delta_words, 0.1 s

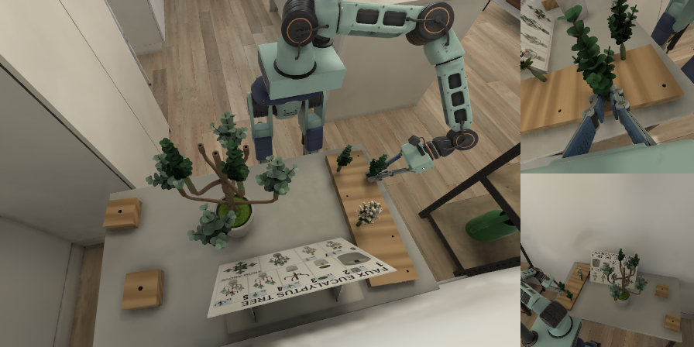R 391 785 452, -78 62 -11, -14 0 99, 12. Base. Camera 843, -3 86 51, 100 3 0

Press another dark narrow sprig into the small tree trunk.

R up 4 close 12 B500500500
